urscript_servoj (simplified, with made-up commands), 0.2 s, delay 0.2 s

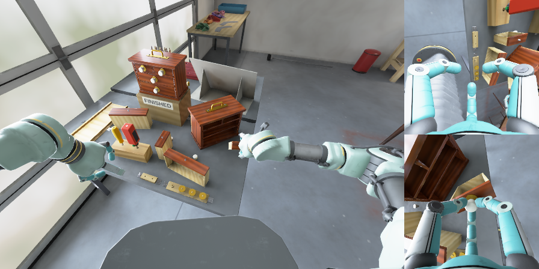R joints 59 47 -82 120 55 -97 -98, 538 -224 954, 62 -7 -78, -73 -42 -54, 17, tips 0 -17 144, 14 8 145, -14 8 145. L joints 56 65 -54 137 106 -108 -77, 404 266 1050, 28 -14 -95, 96 7 28, 43, tips 0 30 133, 25 -15 132, -26 -15 133. Torso joints 475. Base. Head -4 47. Camera 105 -5 1511, 68 -5 -73, -7 -100 0
right: servoj([1.0327, 0.8194, -1.4326, 2.0923, 0.9631, -1.6878, -1.7066])
right: rq_move(225)
right: set_thumb([0.000, -0.017, 0.144])
right: set_index([0.014, 0.008, 0.145])
right: set_middle([-0.014, 0.008, 0.145])
left: servoj([0.9769, 1.1259, -0.9419, 2.3861, 1.8535, -1.8879, -1.3432])
left: rq_move(177)
left: set_thumb([0.000, 0.030, 0.133])
left: set_index([0.025, -0.015, 0.132])
left: set_middle([-0.026, -0.015, 0.133])
set_torso([0.475])
set_base([0.000, 0.000, 0.0000])
set_head([-0.0696, 0.8203])

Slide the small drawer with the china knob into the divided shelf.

right: servoj([0.8153, 1.0218, -1.4365, 2.0275, 0.0602, -0.9406, -1.9172])
right: rq_move(216)
right: set_thumb([0.000, 0.011, 0.126])
right: set_index([-0.020, -0.012, 0.114])
right: set_middle([0.020, -0.012, 0.114])
left: servoj([0.9768, 1.1248, -0.9423, 2.3846, 1.8534, -1.8886, -1.3435])
left: rq_move(178)
left: set_index([0.025, -0.015, 0.133])
set_head([-0.0710, 0.8203])
